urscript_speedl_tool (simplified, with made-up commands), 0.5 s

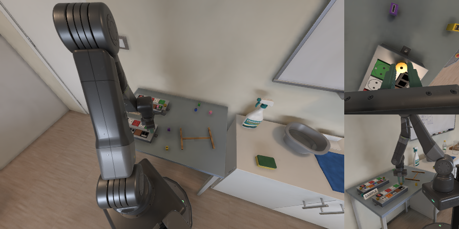R -130 670 441, 0 100 -1, 27 -1 -96, 22. Base. Head -43 50. Camera 737, 0 76 64, 100 0 0

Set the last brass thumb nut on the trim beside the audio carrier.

speedl(in_tool([0.000, 0.001, 0.011, 0.00, 0.00, 0.00]), a=5)
rq_move(227)
set_base([0.000, 0.000, 0.000])
set_head([0.00, 0.00])
